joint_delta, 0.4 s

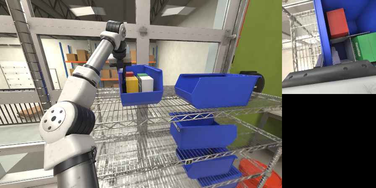R joints -31 124 53 52 97 107 -28, 836 -6 656, 55 -5 -83, -1 -100 6, 18. Torso joints 674. Base. Head -10 17. Camera 263 -17 711, 94 -17 -29, -18 -98 0

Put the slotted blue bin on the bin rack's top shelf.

R532490521452499498514482 B500500500 E500500
